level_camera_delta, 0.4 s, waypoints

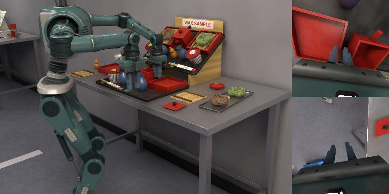R -69 444 1413, 0 100 0, 76 0 65, 31. L 51 541 1920, 1 100 -2, -65 2 76, 18. Base. Camera 606, -1 33 94, 100 3 0

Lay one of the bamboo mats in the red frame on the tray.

R565522568500500500496 L485448513499495502541 B500500500
